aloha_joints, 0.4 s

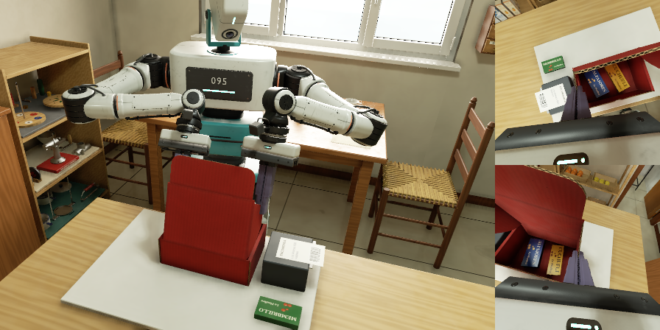R joints 86 23 -87 126 -133 105 98, 467 -62 168, 66 -6 -74, -4 -100 4, 2. L joints 80 40 -64 107 -107 98 41, 519 165 189, 32 -7 -94, -33 -94 -4, 2. Torso joints 400. Base. Camera 1290 176 733, -87 -6 -49, -9 99 5
[1.396, 0.706, -1.125, 1.864, -1.874, 1.707, 0.712, 0.01, 1.494, 0.395, -1.516, 2.194, -2.329, 1.826, 1.705, 0.01, 0.400, 0.000, 0.000, 0.000]

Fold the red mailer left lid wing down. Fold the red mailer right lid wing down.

[1.308, 0.793, -1.147, 2.111, -2.062, 1.608, 1.061, 0.00, 1.587, 0.190, -1.772, 2.157, -2.411, 1.917, 2.147, 0.00, 0.399, 0.000, 0.000, 0.000]
